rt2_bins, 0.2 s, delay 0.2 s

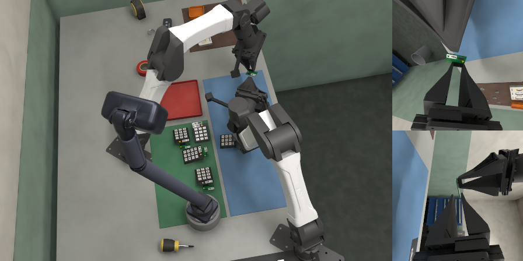R 440 97 94, 100 8 -1, 0 19 98, 15. L 482 115 108, 27 -16 -95, -7 98 -19, 17. Camera -444 -389 1316, 43 36 -83, 54 -84 -8

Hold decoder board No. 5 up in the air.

0 138 127 131 131 127 129 206 128 128 128 128 128 128 230
